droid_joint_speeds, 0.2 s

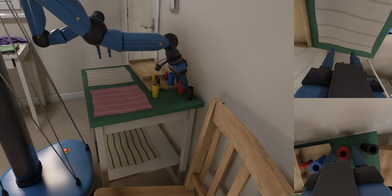R joints 0 37 49 0 -64 0, 726 -212 849, 38 0 -93, 1 -100 0, 54. L joints 1 -4 118 0 -109 -93, 415 223 890, 9 0 -100, -100 3 -9, 50. Torso joints 718. Base. Camera 258 -992 1251, 30 82 -48, 94 -33 1

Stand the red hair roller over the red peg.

[0.00, 0.01, -0.02, 0.00, 0.00, 0.00, 0.85, 0.00, 0.00, -0.01, 0.00, 0.00, 0.00, 0.47, 0.000, 0.000, 0.000, 0.00]
